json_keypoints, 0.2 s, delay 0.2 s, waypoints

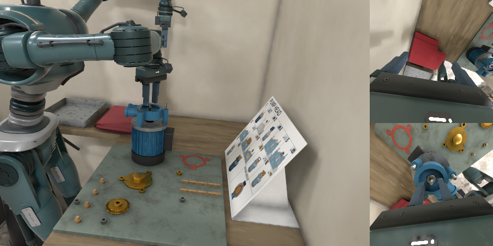R 390 -16 241, 0 0 -100, -65 -76 1, 35. L 440 373 396, 0 0 -100, 0 -100 0, 110. Base. Camera 394 -969 553, 12 92 -38, 99 -10 8
{"right": {"points": [390.9, -15.5, 361.5, 408.2, 4.7, 241.3, 372.5, -36.9, 241.7]}, "left": {"points": [440.2, 372.9, 516.1, 440.2, 307.9, 396.1, 440.1, 437.9, 396.1]}, "base": [0.0, 0.0, 0.000]}

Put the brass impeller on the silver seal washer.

{"right": {"points": [361.8, -112.4, 361.5, 380.0, -91.4, 241.1, 341.6, -136.0, 241.9]}, "left": {"points": [440.1, 372.9, 516.2, 440.1, 307.9, 396.1, 440.1, 437.9, 396.2]}, "base": [0.1, 0.0, 0.000]}
